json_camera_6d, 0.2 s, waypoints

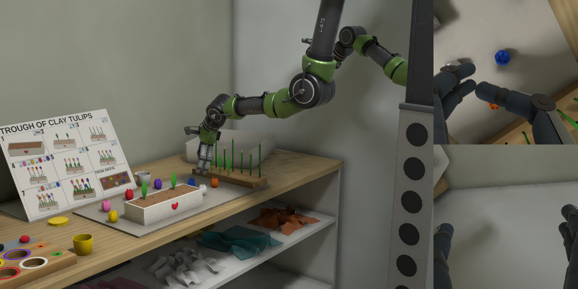R 353 -328 2207, -60 -7 80, -8 -99 -14, 126, tips 0 -75 146, 12 74 147, -12 74 147. L -61 72 1943, -27 93 25, -20 -31 93, 5, tips 0 -22 123, 12 -44 147, -12 -44 147. Base. Camera 611, 0 -97 -23
{"right": {"position": [0.353, -0.328, 2.207], "rotation": [-0.798, 0.148, -0.585, -0.079, -0.987, -0.142], "gripper": 0.126, "thumb": [0.000, -0.075, 0.146], "index": [0.012, 0.074, 0.147], "middle": [-0.012, 0.074, 0.147]}, "left": {"position": [-0.061, 0.072, 1.943], "rotation": [-0.943, -0.201, -0.264, -0.196, -0.307, 0.931], "gripper": 0.005, "thumb": [0.000, -0.022, 0.123], "index": [0.012, -0.044, 0.147], "middle": [-0.012, -0.044, 0.147]}, "base": [0.000, 0.000, 0.000]}

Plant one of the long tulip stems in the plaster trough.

{"right": {"position": [0.353, -0.328, 2.207], "rotation": [-0.798, 0.147, -0.585, -0.078, -0.987, -0.141], "gripper": 0.126, "thumb": [0.000, -0.075, 0.146], "index": [0.012, 0.074, 0.147], "middle": [-0.012, 0.074, 0.147]}, "left": {"position": [0.004, 0.040, 1.946], "rotation": [-0.864, -0.500, -0.051, 0.202, -0.438, 0.876], "gripper": 0.006, "thumb": [0.000, -0.021, 0.124], "index": [0.012, -0.045, 0.146], "middle": [-0.012, -0.044, 0.147]}, "base": [0.000, 0.000, 0.000]}
